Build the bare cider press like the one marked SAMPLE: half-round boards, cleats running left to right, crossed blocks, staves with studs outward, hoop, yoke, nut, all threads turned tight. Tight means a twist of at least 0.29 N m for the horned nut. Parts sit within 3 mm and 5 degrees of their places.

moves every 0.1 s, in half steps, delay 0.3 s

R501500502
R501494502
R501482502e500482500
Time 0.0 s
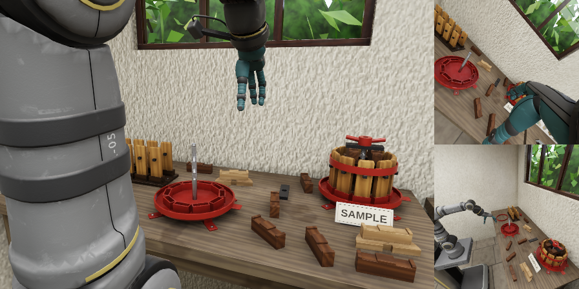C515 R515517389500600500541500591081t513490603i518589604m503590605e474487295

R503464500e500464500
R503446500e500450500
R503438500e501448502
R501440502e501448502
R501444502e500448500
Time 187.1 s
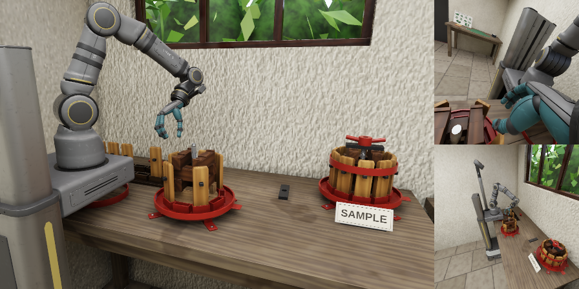C515 R462552472517593468415497447030t513518605i520560605m505560605e418470469

R383530622517458520500i500500501
R382532621519456518500i500501500
R381536619520456520500i500500499
R389538610520458520500
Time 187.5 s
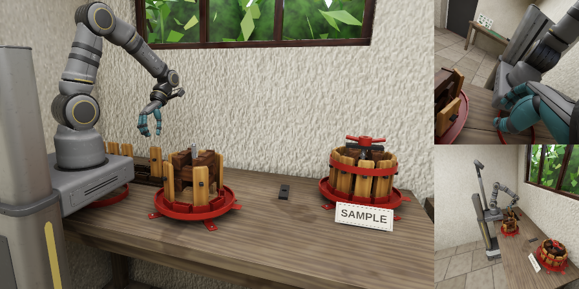C515 R445555491514597479429495430027t513520605i520559605m505559605e413469473

R401540599517464520500
R425542575513472515500
R451544550508482509500
R477534525
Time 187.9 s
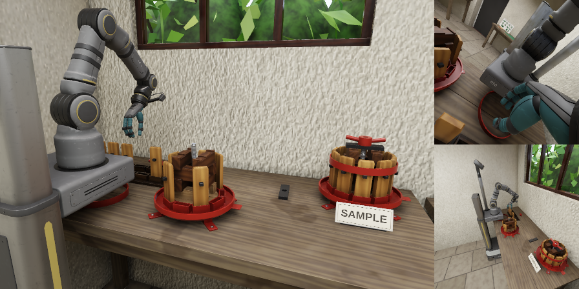C515 R424561512508599492450497413028t513519605i520559605m505559605e412471481

R494520511503498503500
R500506503
hold
hold
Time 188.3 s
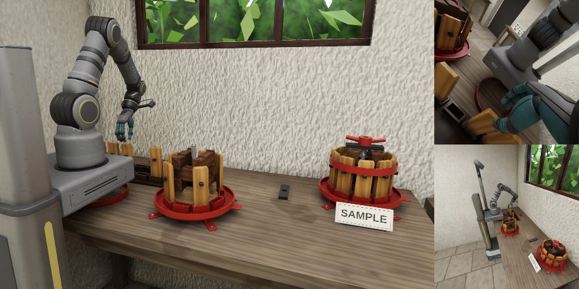C515 R411569525501600499466499406028t513519605i520559605m505559605e412476489

R500516500502500499500
R500532500t500503500i500499500m500498500
R500544500t500505500i500496500m500495500
R501542502
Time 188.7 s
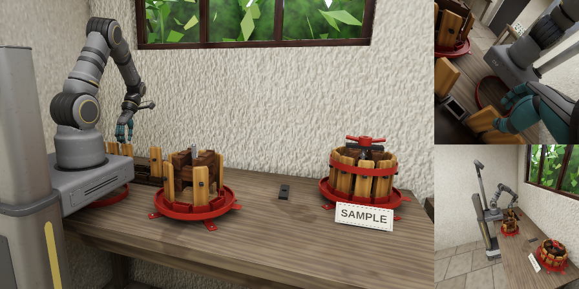C515 R411570525500600500466500406028t513519605i520559605m505559605e412476489

R503530500t500505500i500496500m500495500
Rt500504500i500496500m500495500
Rt500504500i500496500m500495500
Rt500504500i500496500m500495500
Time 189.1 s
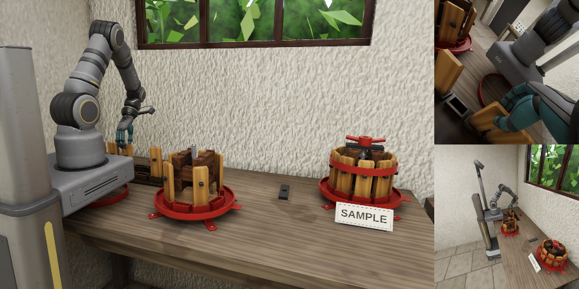C515 R411576525500600500466500406021t513523605i520556605m505555605e414478492

Rt500505500i500496500m500495500
Rt499500500i500496501m500501500
Rt500504499i500499500m500498499
R500500500t501512496i499496498m500494497
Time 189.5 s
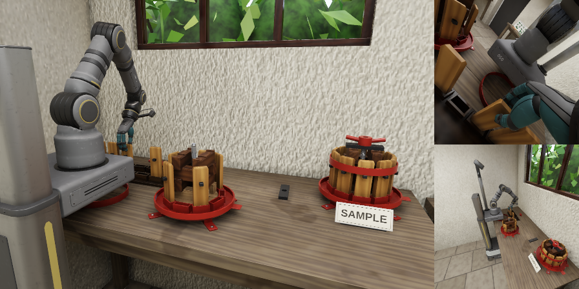C515 R411578525500600500466500406013t513526605i520552605m505551605e414479493

Rt502520493i498493497m499490496
R500496500t502522491i498492496m499490495
R502482499t502521492i498491497m499489495
R502466499
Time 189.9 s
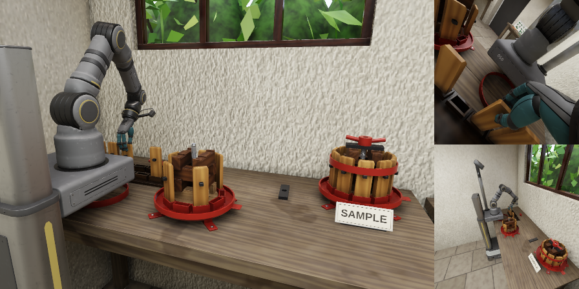C515 R411578525500600500466500406011t513527605i520551606m506550605e414479493

R505452496500502500500
R509446489500506500500
R525454471498518501500
R539466453497530503500
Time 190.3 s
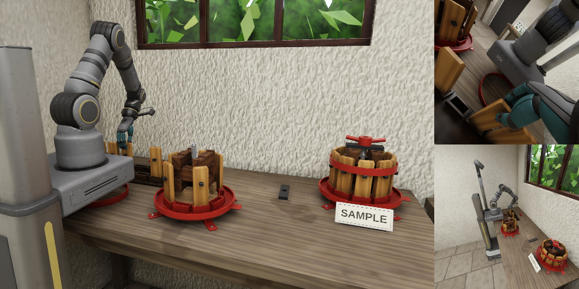C515 R411575525500600500466500406009t513529604i519550605m505549605e413478492

R553478433496540501500
R562484422494548502500
R578488404494560502500
R590490387493570504500
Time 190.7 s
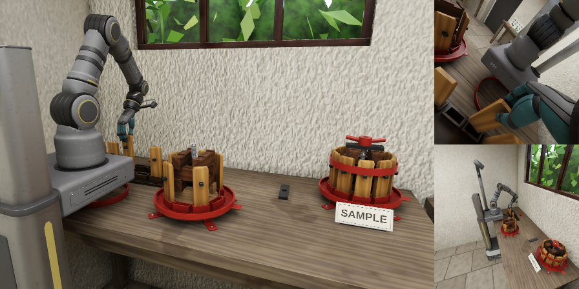C515 R413568522500600500460500408009t513528604i519550605m505549605e413474485

R601492373494580505500
R603492366495582504500
R603490363497584503500
R599490364499582498500e528498450
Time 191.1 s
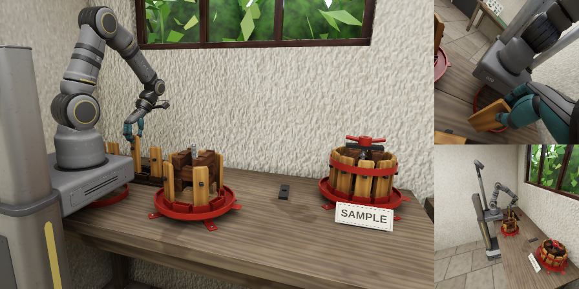C515 R427565506498600497430497429009t513529604i519550605m505549605e414470475

R590490375500574494500e526500448
R577492391501564489500e522500452
R565500422501544489500e524504466
R553506454499526493500t501520492e528508481
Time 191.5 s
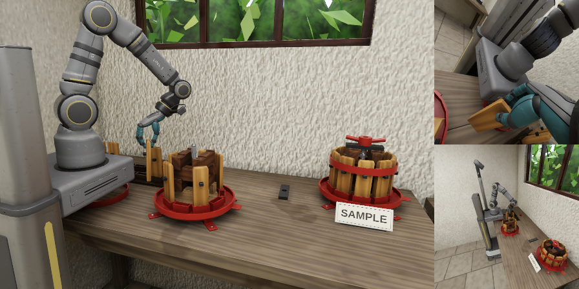C515 R444564482494600498404494471009t513529604i519550605m505549605e417469466

R534508481499512496500
R517504496
hold
hold
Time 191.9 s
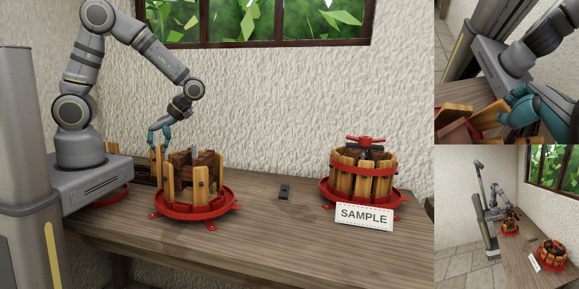C515 R456563467499600500400499502009t513529604i519550605m505549605e422469460

hold
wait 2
R500500503
hold
hold
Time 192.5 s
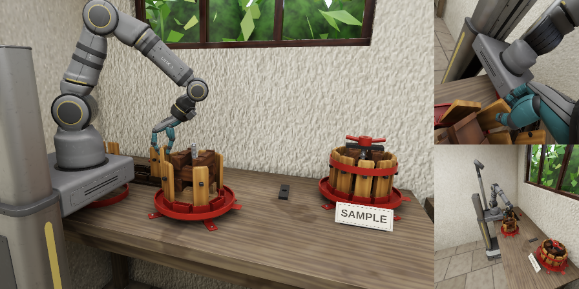C515 R459564466500600500400500504009t513529604i519550605m505549605e423470459

R506506500500492503500e512506492
R510510499500486503500e522510483
R510510499500486503500
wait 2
R501500502
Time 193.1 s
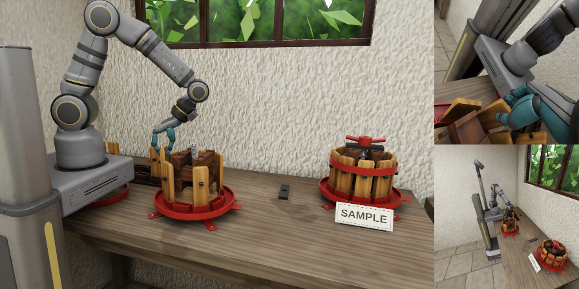C515 R459565466499600500400499501009t513529604i519550605m505549605e425471458

Rt500519492
hold
R502500499
R502502499502500499500
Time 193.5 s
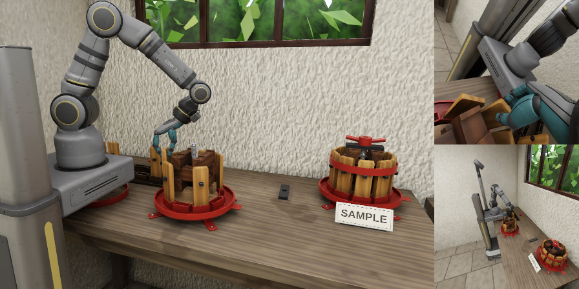C515 R460566466499600500400499497009t513529604i519550605m505549605e426471457

R502506499
R501510502
R501512502
R501514502
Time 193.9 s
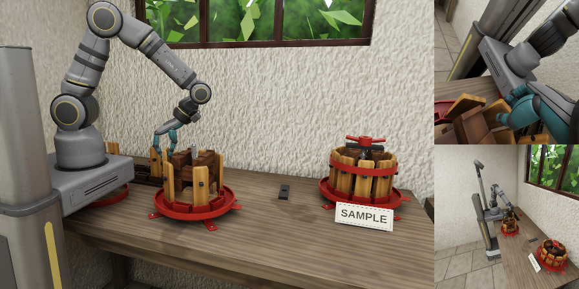C515 R460566465499600500400499497009t513529604i519550605m505549605e426471457

R501516502
R501498502
hold
R501494502
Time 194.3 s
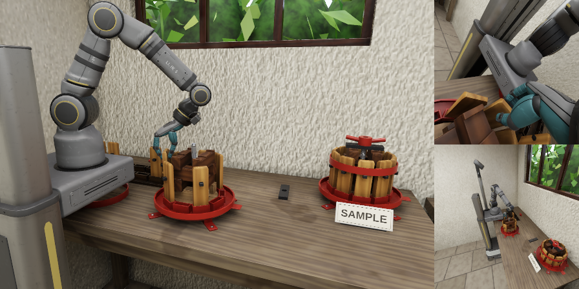C515 R460567465499600500400499497009t513529604i519550605m505549605e427472457

hold
hold
hold
R500490500
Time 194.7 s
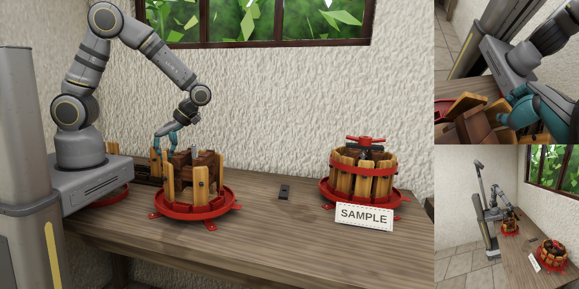C515 R460567466499600500400499497009t512529604i519550605m506549605e427472457

R500484500
R500484500
hold
hold
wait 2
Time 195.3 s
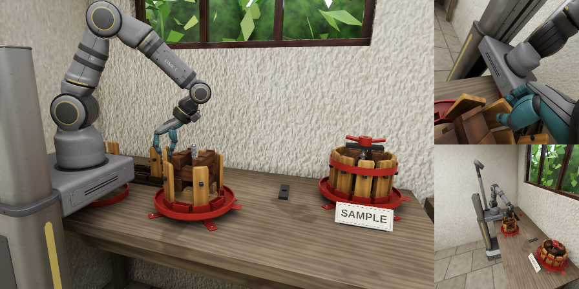C515 R460566465499600500400499497009t512529604i519550605m506549605e426471457

R501504502501502502500
R501508502501504504500
R501512502501506504500
R501514502
R501514502t502519493i499491496
R500514503
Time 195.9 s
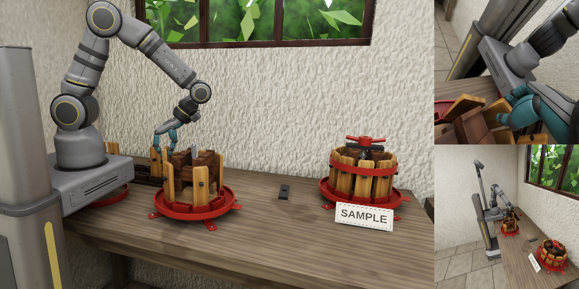C515 R460566465499600501400499498009t512529604i519550605m506549605e427471457

R498514501
R498514501
R500512500
R501512502
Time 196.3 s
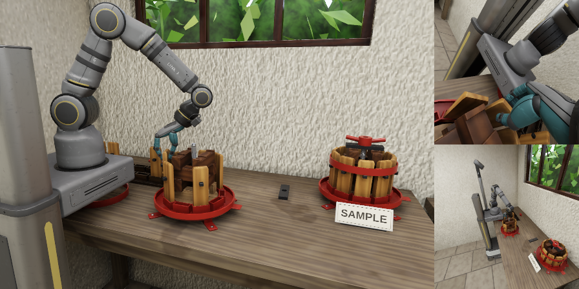C515 R460568465497600501400497500009t512528604i519550605m506549605e429472457

R501512502
R501514502
R500514500
R500514500
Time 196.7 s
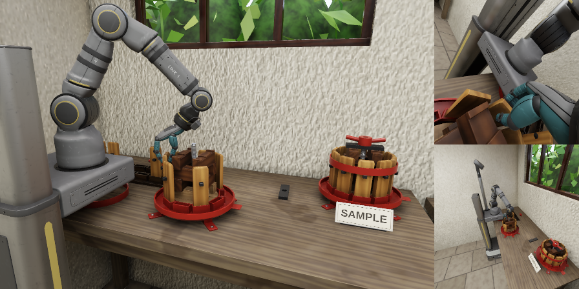C515 R460571466497600501400497500009t512528604i519550605m506549605e430473457

hold
hold
hold
R501494502
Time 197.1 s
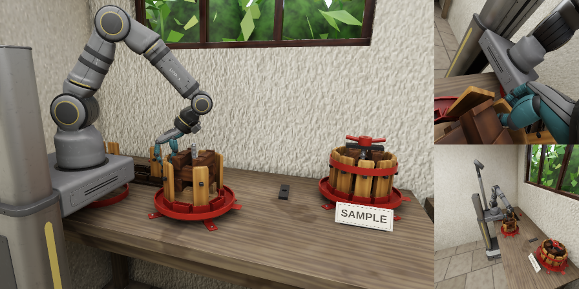C515 R460573465497600501400497500009t512528604i519550605m506549605e432474457

R501488502
R501488502
hold
hold
hold
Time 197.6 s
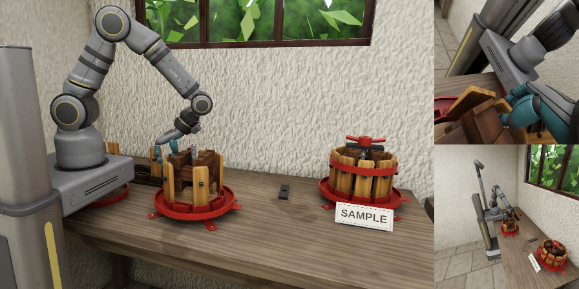C515 R460573465497600501400497500009t512528604i519550605m506549605e431474457

hold
R498502501
R498504501
R500508500
R500508500
hold
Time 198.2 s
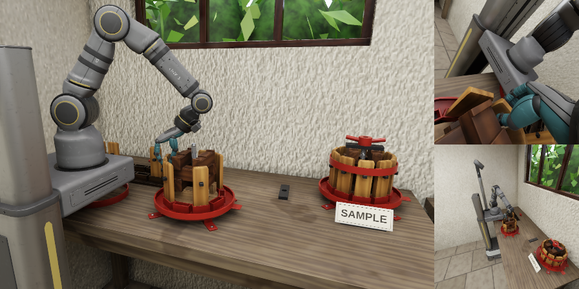C515 R460572466497600501400497500009t512528604i519550605m506549605e431474457

hold
hold
Rt502515495i500494498m499491496
Rt501505499i500498500m500497499
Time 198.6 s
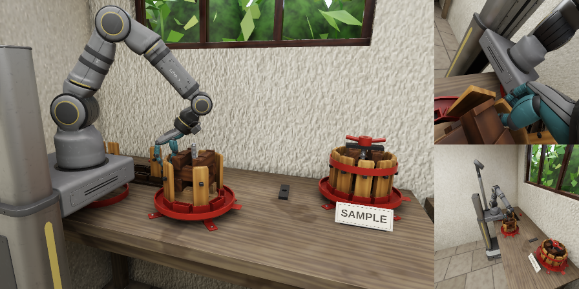C515 R460574465497600501400497500009t512528604i519550605m506549605e432474457

R501498502t500499500i500501500m500501500
Rt500499500i499501500
Rt500499500i499502500m500502500
R500496500t500498500i500502500m500502500
R500480500t500496500i500505500m500507500
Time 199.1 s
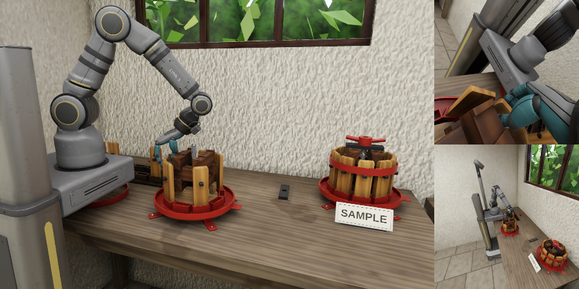C515 R460574465497600501400497500011t513527605i520551605m506550606e432474457

R498460501m500506500
R498440504m500504500
R494432511
R483446533t500497500i501503501m500502500
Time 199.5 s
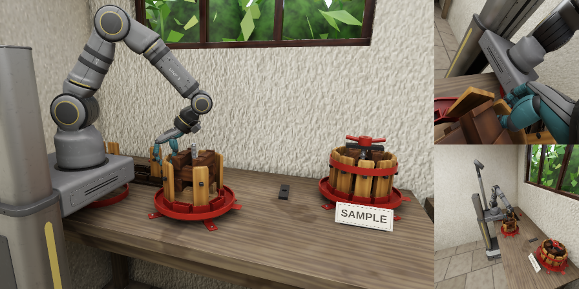C515 R460572465497600501400497500018t513524605i519554605m506554606e431474457

R466468559i501503500
R447492591498498504500
R431504613i500501500
R423514628
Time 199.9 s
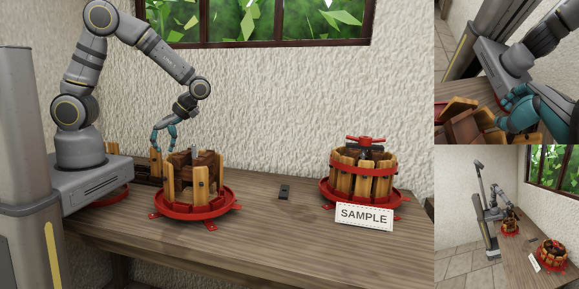C515 R458562468498600501400498500024t512521605i520558605m506558606e424470457

R418516632
R419516626
R422512612502502499500
R438506588503502497500
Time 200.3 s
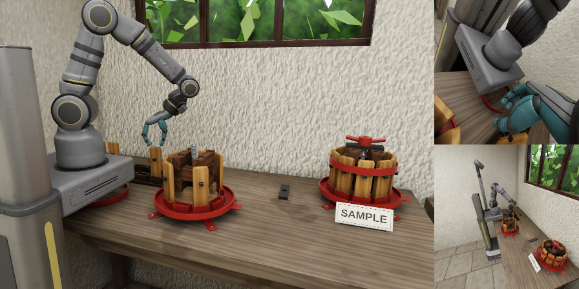C515 R447562487496600500400496499027t512520605i520559605m506559606e420469461

R457502564
R476500537
hold
hold
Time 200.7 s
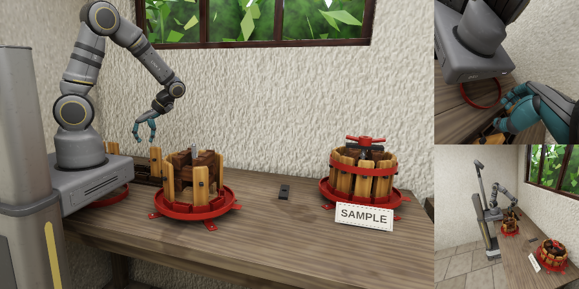C515 R434564506497600500400497499027t512520605i520559606m506559606e419469466

hold
hold
hold
hold
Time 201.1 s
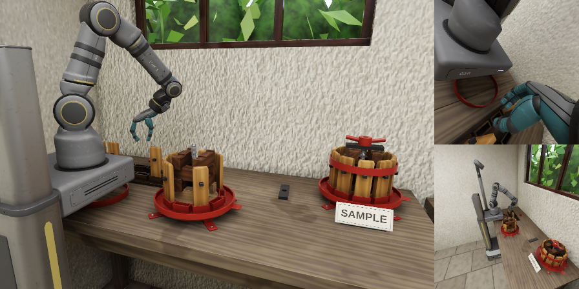C515 R432564509497600501400497500027t512520605i520559606m506559606e418469466

R503500500
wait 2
B496500500
B485500500
B469499500
B456499500
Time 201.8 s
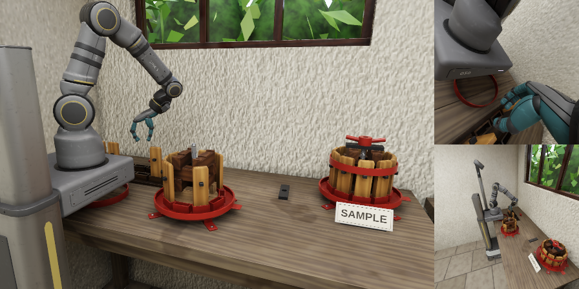C515 R432564509497600501400497500027t512520605i520559606m506559606e419469466

B452499500
B458500500
B474500500
hold
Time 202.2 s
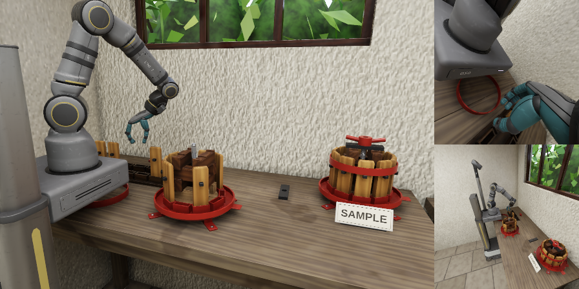C515 R428564499497600501400497500027t512520605i520559606m506559606e415469457

hold
hold
hold
hold
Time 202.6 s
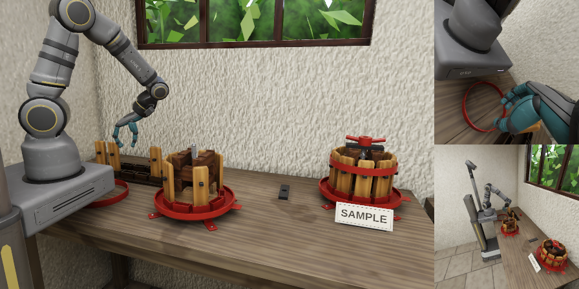C515 R423564487498600502400498500027t512520605i520559606m506559606e411469445

hold
hold
R490498516500496500500
R478498535500488500500
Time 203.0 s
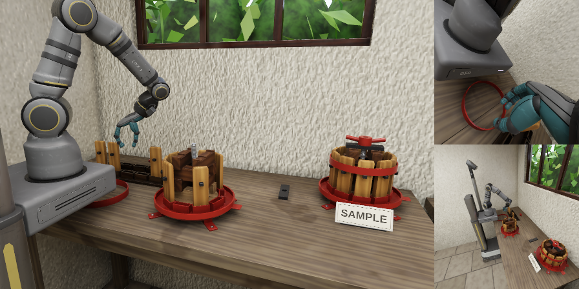C515 R424564488497600501400497500027t512520605i520559606m506559606e411469446

R463496558500470500500
R454498572500452500500
R446496587499434498500
R438498596500422497500
